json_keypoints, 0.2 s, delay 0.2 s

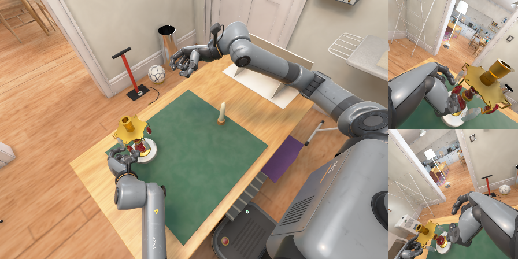R 641 -65 336, 4 87 -50, 98 -13 -16, 10, tips 17 27 108, 26 65 109, 6 43 75, -13 40 66. L 637 209 148, 46 -73 -51, -78 -60 16, 11, tips 17 -27 108, 26 -65 109, 6 -44 75, -13 -40 67. Camera 240 243 762, 39 -37 -84, -72 -70 -3
{"right": {"points": [636.7, -169.2, 395.8, 626.5, -63.2, 338.6, 656.1, -67.2, 333.8], "thumb": [16.9, 27.5, 107.9], "index": [25.6, 65.0, 109.4], "middle": [5.6, 43.4, 74.8], "ring": [-13.1, 40.2, 66.3]}, "left": {"points": [581.8, 296.6, 209.6, 624.7, 200.0, 150.8, 648.6, 218.4, 146.0], "thumb": [17.0, -27.3, 107.9], "index": [25.6, -65.0, 109.2], "middle": [5.6, -43.7, 74.8], "ring": [-13.1, -40.2, 66.5]}}

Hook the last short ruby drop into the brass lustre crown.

{"right": {"points": [636.8, -169.4, 395.7, 626.6, -63.3, 338.5, 656.4, -67.4, 333.7], "thumb": [16.8, 27.5, 107.9], "index": [25.9, 65.0, 109.3], "middle": [5.6, 43.5, 74.9], "ring": [-13.2, 40.3, 66.1]}, "left": {"points": [597.4, 304.2, 209.7, 624.2, 201.2, 152.0, 651.0, 215.5, 147.2], "thumb": [17.0, -26.7, 108.0], "index": [25.0, -64.7, 109.1], "middle": [5.6, -43.7, 75.0], "ring": [-13.2, -40.3, 66.3]}}
